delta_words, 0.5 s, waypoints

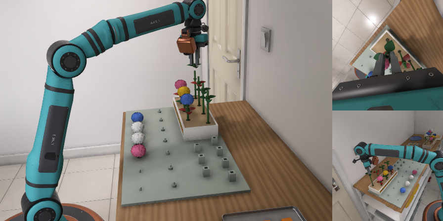R 100 365 1391, 0 100 0, 89 0 -46, 15. Camera 595, -3 39 92, 100 7 0

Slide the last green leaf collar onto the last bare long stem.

R down 33 tipaway 0 close 5
